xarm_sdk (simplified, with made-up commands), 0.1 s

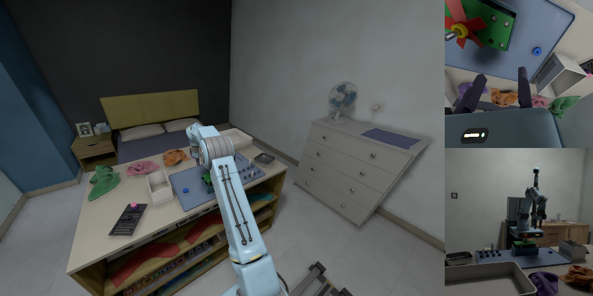R 694 -107 216, 0 1 -100, -53 85 1, 59. Base. Camera 17 138 728, 74 -44 -50, -51 -86 0
arm.set_servo_cartesian([693.8, -107.2, 215.6, 179.7, 0.1, -147.8])
arm.set_gripper_position(691)
base.move(0.0, 0.0, 0.0)

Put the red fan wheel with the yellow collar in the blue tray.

arm.set_servo_cartesian([690.5, -151.3, 214.5, 179.7, 0.1, -158.3])
base.move(0.0, -0.3, 0.0)
